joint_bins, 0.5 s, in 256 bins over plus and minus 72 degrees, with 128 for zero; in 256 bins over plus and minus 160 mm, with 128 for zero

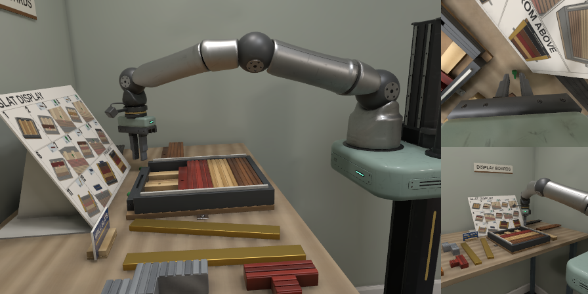R joints -11 70 -51 52 49 76 98, 730 -102 899, 0 0 -100, 81 -59 0, 21. Torso joints 526. Base. Camera 598 884 1150, -11 -97 -23, -99 12 -3

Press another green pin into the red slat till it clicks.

128 133 130 128 129 123 129 49 128 128 128 128
